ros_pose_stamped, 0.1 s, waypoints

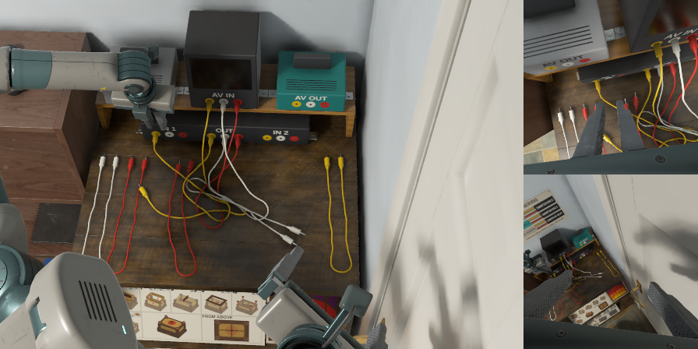R 304 -220 677, 66 30 -69, 5 -93 -36, 128. L 581 479 164, 22 14 -97, 56 -83 0, 20. Base. Camera -41 -419 1527, 41 38 -83, 66 -75 -1
right_pose: {position: {x: 0.3037, y: -0.2204, z: 0.6772}, orientation: {x: -0.918, y: 0.043, z: -0.353, w: 0.177}}
right_gripper: {position: 0.1280}
left_pose: {position: {x: 0.5811, y: 0.4788, z: 0.1645}, orientation: {x: -0.948, y: -0.291, z: -0.127, w: 0.037}}
left_gripper: {position: 0.0201}
base: {forward: 0.0000, left: 0.0000, turn_left: 0.000}

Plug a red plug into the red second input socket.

right_pose: {position: {x: 0.3044, y: -0.2209, z: 0.6768}, orientation: {x: -0.919, y: 0.042, z: -0.350, w: 0.177}}
left_pose: {position: {x: 0.5972, y: 0.4150, z: 0.1309}, orientation: {x: -0.953, y: -0.273, z: -0.124, w: 0.035}}
base: {forward: -0.0001, left: -0.0003, turn_left: -0.001}
